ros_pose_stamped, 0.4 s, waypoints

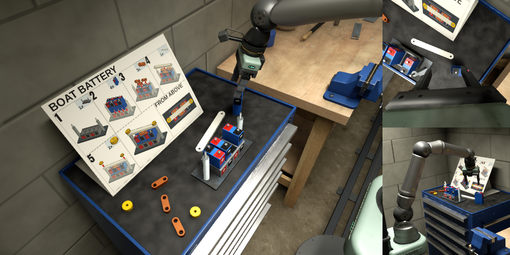R 592 36 1106, 22 17 -96, 61 -79 0, 74. Camera 269 608 1603, 47 -51 -72, -78 -63 -7
pose: {position: {x: 0.5917, y: 0.0364, z: 1.1056}, orientation: {x: -0.937, y: -0.320, z: -0.132, w: 0.046}}
gripper: {position: 0.0738}

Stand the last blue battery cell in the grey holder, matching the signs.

pose: {position: {x: 0.6056, y: -0.0109, z: 1.0787}, orientation: {x: -0.966, y: -0.223, z: -0.127, w: 0.032}}
